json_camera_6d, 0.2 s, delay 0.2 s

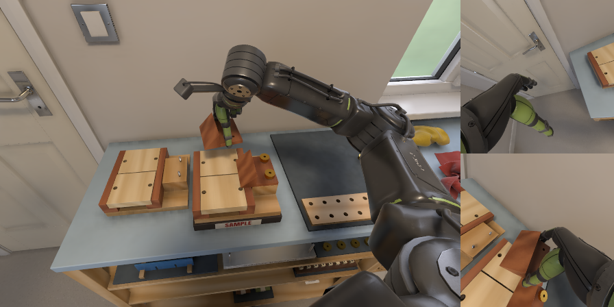R -17 -63 551, 0 71 70, -25 -68 69, 95, tips 15 -8 124, 24 102 125, 6 102 125, -10 43 56, -22 42 51. L -501 25 268, 0 73 69, 45 61 -65, 96, tips 15 12 123, 21 -106 124, 4 -106 125, -13 -107 122, -28 -104 102. Base. Camera 520, 0 -73 -69
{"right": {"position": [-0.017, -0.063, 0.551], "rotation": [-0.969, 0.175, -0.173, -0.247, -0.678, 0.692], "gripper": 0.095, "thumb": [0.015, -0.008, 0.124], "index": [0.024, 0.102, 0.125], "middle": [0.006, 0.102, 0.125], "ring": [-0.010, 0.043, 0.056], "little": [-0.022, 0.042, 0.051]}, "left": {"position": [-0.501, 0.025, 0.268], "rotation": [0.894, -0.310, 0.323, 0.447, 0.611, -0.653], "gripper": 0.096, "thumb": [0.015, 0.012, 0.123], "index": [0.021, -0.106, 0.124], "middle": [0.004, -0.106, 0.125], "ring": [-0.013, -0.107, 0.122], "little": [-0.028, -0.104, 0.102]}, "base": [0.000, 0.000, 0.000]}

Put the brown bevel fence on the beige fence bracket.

{"right": {"position": [-0.103, -0.024, 0.568], "rotation": [-0.983, 0.129, -0.130, -0.182, -0.692, 0.698], "gripper": 0.080, "thumb": [0.015, 0.017, 0.127], "index": [0.023, 0.090, 0.128], "middle": [0.005, 0.090, 0.126], "ring": [-0.010, 0.042, 0.056], "little": [-0.022, 0.042, 0.051]}, "left": {"position": [-0.501, 0.025, 0.267], "rotation": [0.894, -0.310, 0.322, 0.447, 0.611, -0.653], "gripper": 0.096, "thumb": [0.015, 0.011, 0.123], "index": [0.021, -0.106, 0.124], "middle": [0.004, -0.106, 0.125], "ring": [-0.013, -0.107, 0.122], "little": [-0.028, -0.104, 0.102]}, "base": [0.000, 0.000, 0.000]}
